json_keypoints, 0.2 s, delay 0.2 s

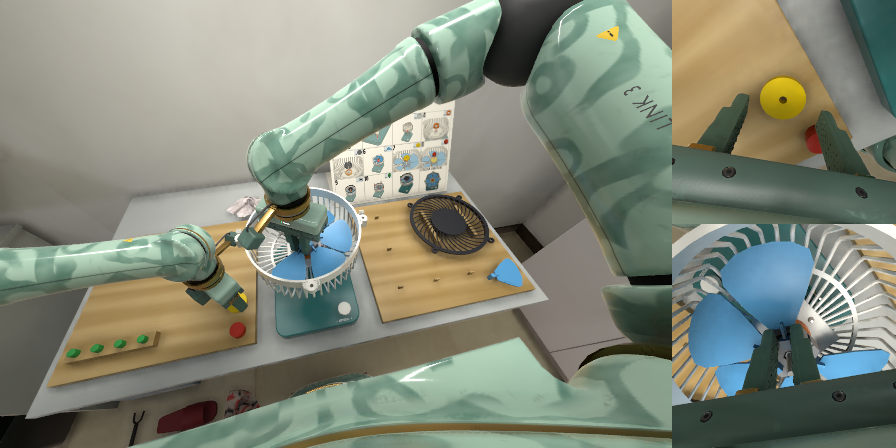R 393 2 974, 0 0 -100, 53 85 0, 14. L 373 183 843, 0 0 -100, -74 -67 0, 66. Base. Camera 139 -16 1366, 59 -13 -79, -22 -98 0
{"right": {"points": [393.2, 1.5, 1094.0, 384.1, -12.8, 974.0, 402.1, 15.9, 974.0]}, "left": {"points": [372.9, 183.3, 963.2, 341.3, 154.1, 843.2, 404.9, 212.1, 843.2]}, "base": [0.0, 0.0, 0.000]}

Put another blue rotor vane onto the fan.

{"right": {"points": [393.3, 1.3, 1128.3, 384.8, -13.3, 1008.3, 401.5, 16.2, 1008.3]}, "left": {"points": [372.9, 183.3, 963.3, 341.3, 154.1, 843.3, 405.0, 212.1, 843.3]}, "base": [0.0, 0.1, 0.000]}
